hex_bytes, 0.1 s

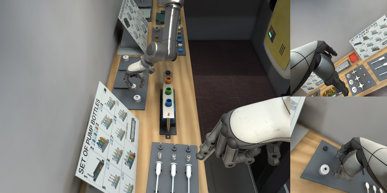R -79 808 901, 1 100 0, -97 1 23, 37, tips 14 24 134, 26 78 136, 7 78 136, -11 43 72. L 146 372 225, 0 100 0, 100 0 -4, 74, tips 9 10 133, 16 -112 134, 6 -47 80, -11 -44 72. Base. Camera 1760, -3 70 71, 100 4 0

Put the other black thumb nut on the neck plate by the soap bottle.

8768D687F7F3801791A398008008008008008008008008008008008008008008008008008004A7800800800800800800800800800800800800800800800
